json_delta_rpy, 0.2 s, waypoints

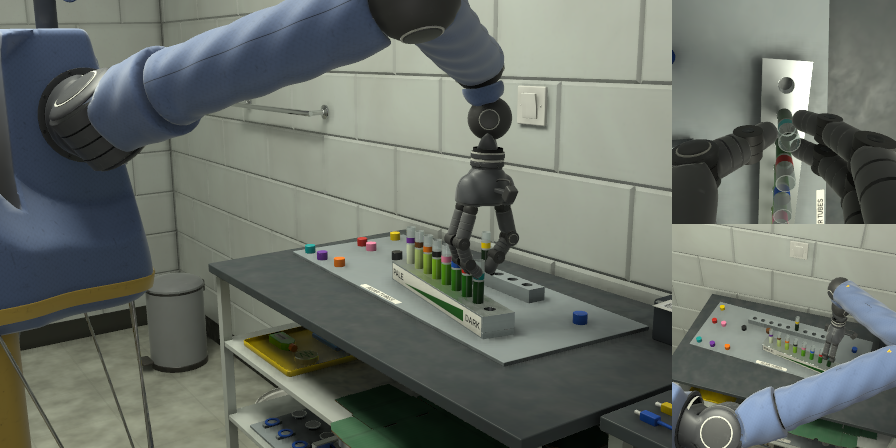R 667 -479 123, -5 1 -100, -97 22 5, 13, tips 0 -18 177, 15 17 178, -15 18 178. Camera -297 -1522 523, 52 83 -22, 84 -54 -3

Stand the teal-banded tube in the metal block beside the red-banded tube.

{"arm": {"position": {"x": -0.5, "y": 0.4, "z": 12.4}, "grip": 0.18, "thumb": {"thumb_x": 0.0, "thumb_y": -8.5, "thumb_z": 0.0}, "index": {"index_x": 0.0, "index_y": 8.5, "index_z": 0.0}, "middle": {"middle_x": 0.0, "middle_y": 8.0, "middle_z": 0.0}}}
